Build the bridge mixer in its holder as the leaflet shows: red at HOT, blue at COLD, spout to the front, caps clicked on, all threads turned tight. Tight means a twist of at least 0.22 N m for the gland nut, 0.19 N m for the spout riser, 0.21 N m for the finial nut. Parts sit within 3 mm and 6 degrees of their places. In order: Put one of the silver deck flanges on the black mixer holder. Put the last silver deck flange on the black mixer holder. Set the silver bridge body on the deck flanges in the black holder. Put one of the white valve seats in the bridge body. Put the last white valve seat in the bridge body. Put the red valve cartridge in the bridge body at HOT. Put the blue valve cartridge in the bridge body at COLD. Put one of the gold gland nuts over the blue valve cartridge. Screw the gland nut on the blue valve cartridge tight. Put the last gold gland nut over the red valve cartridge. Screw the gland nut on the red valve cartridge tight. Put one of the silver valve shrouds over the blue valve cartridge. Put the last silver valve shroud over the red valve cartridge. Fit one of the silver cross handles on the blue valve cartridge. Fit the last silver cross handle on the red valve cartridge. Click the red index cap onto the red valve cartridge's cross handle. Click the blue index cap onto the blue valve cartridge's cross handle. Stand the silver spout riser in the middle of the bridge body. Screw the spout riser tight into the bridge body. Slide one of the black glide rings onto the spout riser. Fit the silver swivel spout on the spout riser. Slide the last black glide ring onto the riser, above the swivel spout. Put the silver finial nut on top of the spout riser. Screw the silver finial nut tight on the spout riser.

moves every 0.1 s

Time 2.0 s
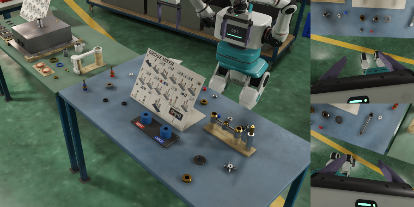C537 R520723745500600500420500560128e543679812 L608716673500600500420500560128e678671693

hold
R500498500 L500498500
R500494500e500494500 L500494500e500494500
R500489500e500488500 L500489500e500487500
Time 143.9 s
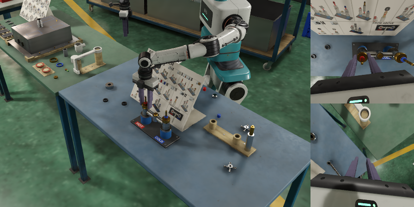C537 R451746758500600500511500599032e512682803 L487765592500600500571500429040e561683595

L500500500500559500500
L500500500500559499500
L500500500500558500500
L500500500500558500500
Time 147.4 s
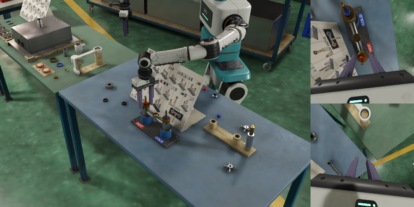C537 R451746758500600500511500599032e512682803 L487765592500600500423500437051e561686595

L500500500500445500500e499497501
L500500500500445500500
L500500500500446501500
L500500500500446500500
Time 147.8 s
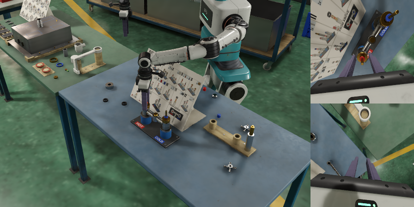C537 R451746758500600500511500599032e512682803 L487765592500600500495500400051e561685595

L500499500500445500500e499494502
L500500500500445500500
L500500500500446500500
L500500500500446500500
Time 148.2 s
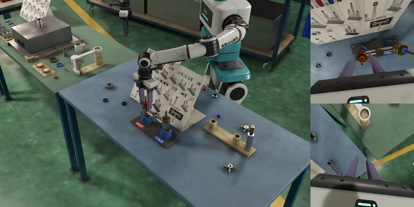C537 R451746758500600500511500599032e512682803 L487765592500600500571500429051e560683595

L500500501500446501500
L500500501500446500500
L500500500500445500500
L500500500500445500500e498494502
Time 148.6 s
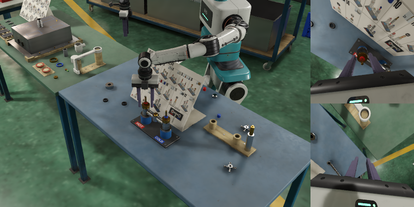C537 R451746758500600500511500599032e512682803 L487765592500600500600500505051e560682595

L500500500500446500500
L500500500500446500500
L501500499500449500478
L500500500500467500500
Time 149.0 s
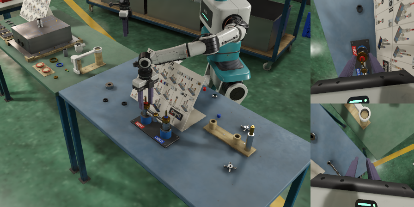C537 R451746758500600500511500599032e512682803 L487765592500600500569500573049e560680596

L500500500500486500500
hold
hold
hold
hold
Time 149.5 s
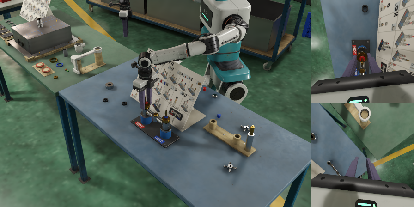C537 R451746758500600500511500599032e512682803 L487765592500600500564500577040e560680596

L500500500500524500500
L500500500500547500500
L500500500500555500500
L500500500500556500500
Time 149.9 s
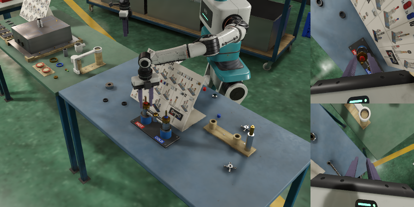C537 R451746758500600500511500599032e512682803 L487765592500600500598501521040e560682595

L500500500500556500500e499501500
L500500501500556499500
L500500501500556500500
L500500500500556500500
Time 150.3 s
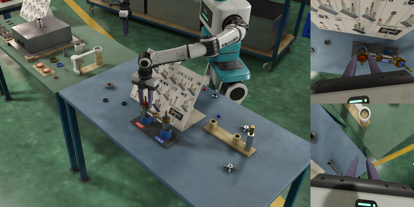C537 R451746758500600500511500599032e512682803 L487765592500600500580500440040e560683595

L500500500500555500500
L500500500500555500500
L500500500500556500500
L500500500500556500500e500500500
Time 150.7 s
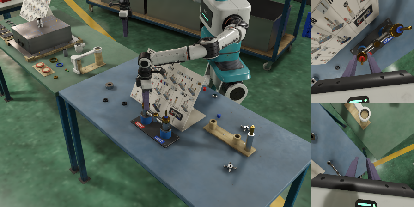C537 R451746758500600500511500599032e512682803 L487765592500600500507500400040e561685595

L500500500500556500500
L500500500500556500500
L500500500499556500500
L500500500500556500500
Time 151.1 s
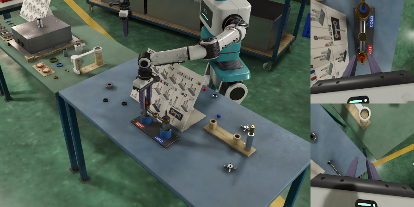C537 R451746758500600500511500599032e512682803 L487765592500600500429500429040e561685595

L500500500500556500500
L500500500500556500500
L500500500500555500500e501499500
L500500500500555500500
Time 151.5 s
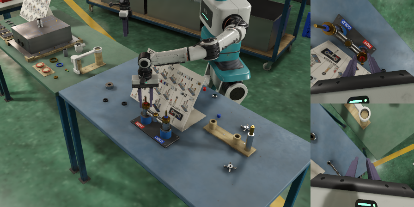C537 R451746758500600500511500599032e512682803 L487765592500600500400500506040e561686595

L500500500500556500500
L500500500500555500500
L500500500500545500500
L500500500500531500500
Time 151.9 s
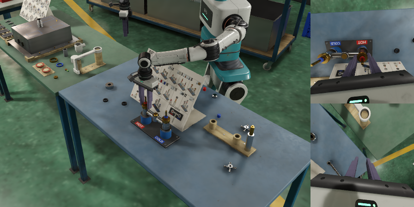C537 R451746758500600500511500599032e512682803 L487765592500600500428500570039e561687594

L500500500500516500500
hold
L500500500500498500500
hold
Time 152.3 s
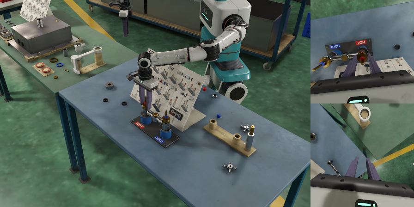C537 R451746758500600500511500599032e512682803 L487765592500600500432500574040e561687594

hold
hold
hold
L500500500500513500500
L500500500500526500500
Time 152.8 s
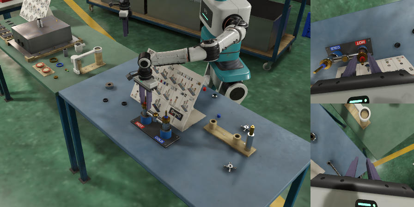C537 R451746758500600500511500599032e512682803 L487765592500600500442500581040e561687594

L500500500500530500500
L500500500500527500500
L500500500500516500500
L500500500500505500500
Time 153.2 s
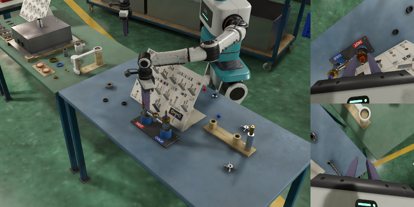C537 R451746758500600500511500599032e512682803 L487765592500600500470500595039e561688594

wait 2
L500500500500501500512
L500500500500502500500
L500500500500502500500
hold
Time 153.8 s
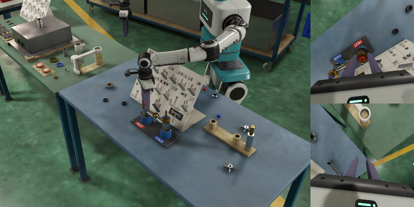C537 R451746758500600500511500599032e512682803 L487765592500600500471500596051e561688594

hold
hold
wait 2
L500500500500477500500
L500500500500454500500
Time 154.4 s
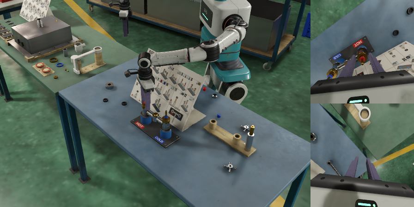C537 R451746758500600500511500599032e512682803 L487765592500600500458500591051e561688594

L500500500500446500500
L500500500500445500500e499495501
L500500500500445500500
L500499500500445500500
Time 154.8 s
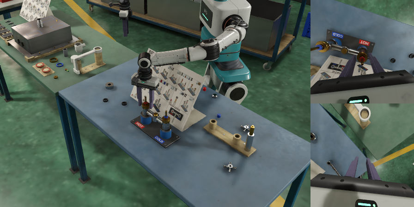C537 R451746758500600500511500599032e512683803 L487765592500600500405500530051e561687594

L501500500500445500500
L500500500500445500500
L500500500500445500500
L500500500500445500500
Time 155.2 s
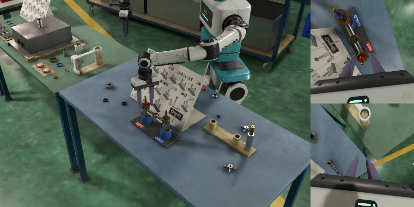C537 R451746758500600500511500599032e512683803 L487765592500600500414500449051e561687595

L500500500500446500500
L500500500500446500500e500494501
L500500500500445500500
L500500500500445500500
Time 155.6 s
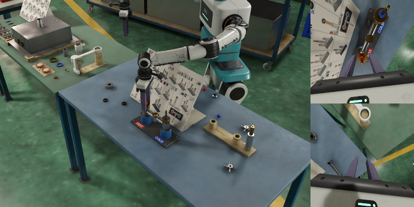C537 R451746758500600500511500599032e512682803 L487765592500600500480500402051e560685595

L500500500500445500500
L500500500499449500478
L500500500499467500500
L500500500500486500500
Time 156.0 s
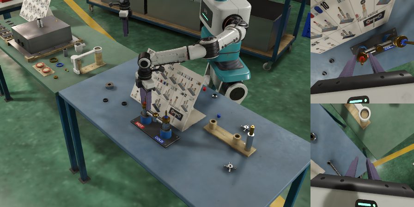C537 R451746758500600500511500599032e512682803 L487765592500600500548500412051e560685595

L500500500
hold
hold
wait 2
L500500500500513500500
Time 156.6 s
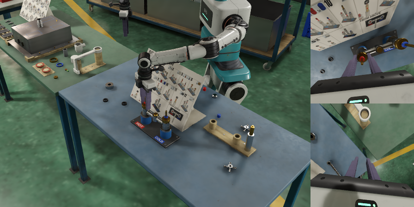C537 R451746758500600500511500599032e512682803 L487765592500600500549500413040e560685595

L500500500500526500500
L500500500500530500500
L500500500500526500500
L500500500500517500500
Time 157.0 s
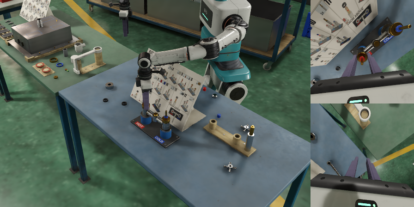C537 R451746758500600500511500599032e512682803 L487765592500600500512500401041e561685595

hold
hold
L500500500500514500500
L500500500500527500500
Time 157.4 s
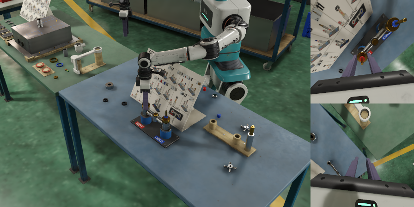C537 R451746758500600500511500599032e512682803 L487765592500600500496500400040e561686595

L500500500500530500500
L500500500500527500500
L500500500500516500500
hold
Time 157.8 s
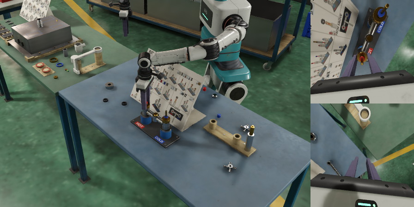C537 R451746758500600500511500599032e512682803 L487765592500600500468500405040e561686595

hold
L500500500500502500514
hold
hold
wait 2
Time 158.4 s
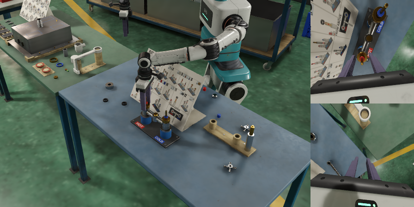C537 R451746758500600500511500599032e512682803 L487765592500600500466500406054e561686595

hold
L500498500
L500487500500499500500e502492500
L500473500500497500500e503486500
